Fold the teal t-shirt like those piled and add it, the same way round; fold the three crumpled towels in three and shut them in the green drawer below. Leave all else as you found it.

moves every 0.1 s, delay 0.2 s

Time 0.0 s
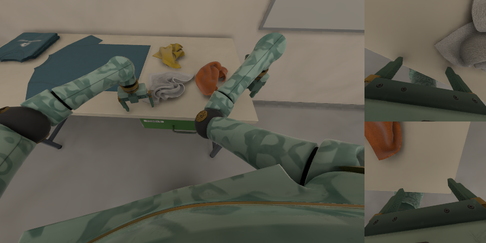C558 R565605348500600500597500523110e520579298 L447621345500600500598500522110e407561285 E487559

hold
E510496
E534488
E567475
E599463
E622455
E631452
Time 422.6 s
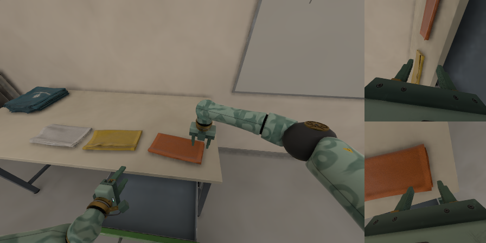C539 R523620349500600500597500474060e573554298 L437628318512532594495595469060e370577246 E507540

R500501500 L505497521490495494500e506504515
R500502501500500502500 L506497520490494493500e507505516
R499503501 L507497519489493493500
R500504501501501502500 L507497518489494493500
R500504502 L508497518489494493500
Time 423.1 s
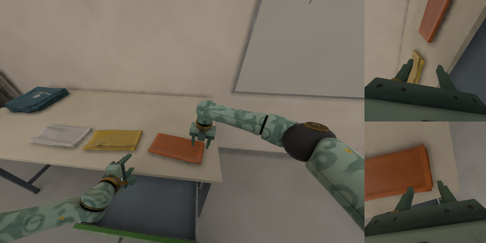C539 R523621350498600500597502474060e573555298 L440627331508546589506588454060e373580253 E507540

R501504502501500502500 L509497517489494493500
R500504502 L509497516489494493500
R500504502500500502500 L508498516489494493500
R499505502500500502500 L509498515489494493500
R500505503 L509498515489493493500
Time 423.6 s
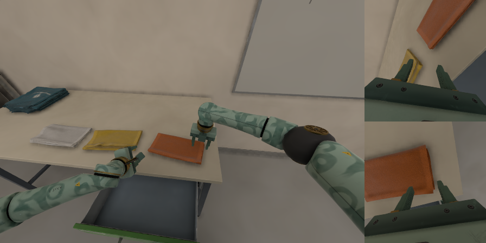C539 R523624351495600501596505474060e574557297 L445625341505562578523575438060e379585262 E507540

R500504503501500502500 L509499515489493493500
R500504502 L509500515490494492500
R501504501 L508500514490493493500
R500504501500500501500 L506500513489491494500
R500504502 L506501513488489494500
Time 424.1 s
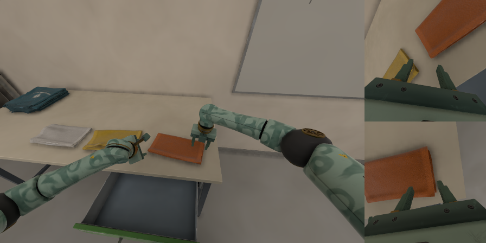C539 R523627352492600502596509474060e573559297 L449625349506576564540557428060e387588272 E507540

R500504502 L507502513488487495500
R500503501 L506503513488486496500
R501503501 L506503512489486496500
R501503502 L506504511489486495500
R501503502 L506504511489486495500
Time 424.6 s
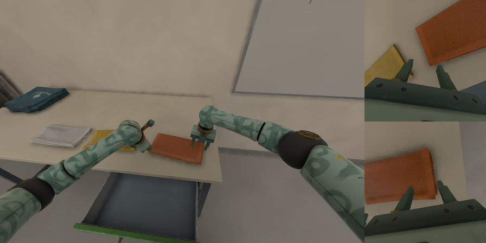C539 R523629353491600502596509474060e572560297 L453626357502588547561536429060e399590283 E507540

R500503501 L505504511489487496500
R500503501 L505505510489488496500
R500503501 L506505509490489496500
R500503501 L505504508491489496500
R500502501 L505504507492490496500
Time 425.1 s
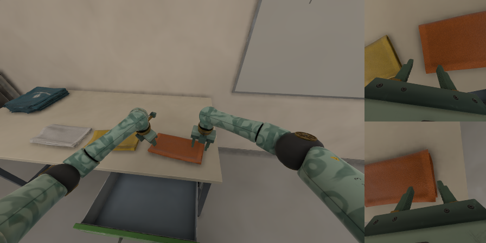C539 R523631354491600502596509474060e571562297 L456629363501596527579516441060e411589293 E507540

R500502501 L505505506492490497500
R501502501 L504504506493491497500
L504504506494492497500
R500501500 L503504505494493497500
R500502500 L503503504494493498500
